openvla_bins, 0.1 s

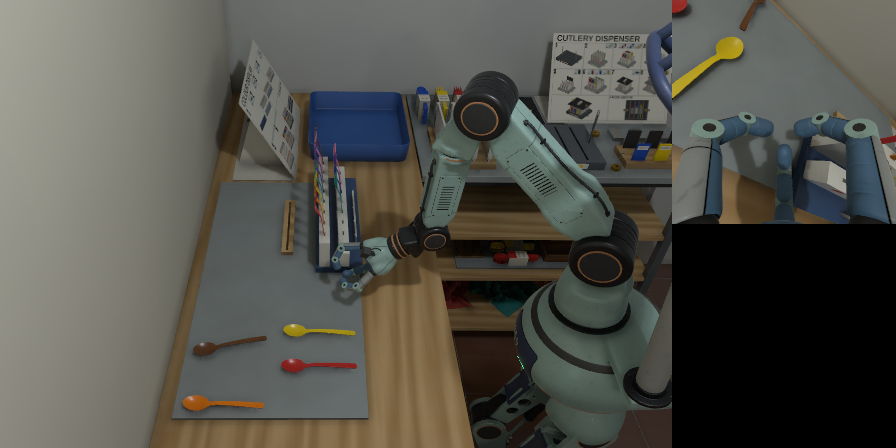R 8 123 1485, -83 44 34, -9 -72 69, 26, tips 0 -21 133, 18 10 133, -18 11 132. Base. Camera 1973, 2 -76 -65

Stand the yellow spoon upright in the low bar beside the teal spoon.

122 135 126 131 143 117 50 128 128 128 128 128 128 128 128 128 128 128 128
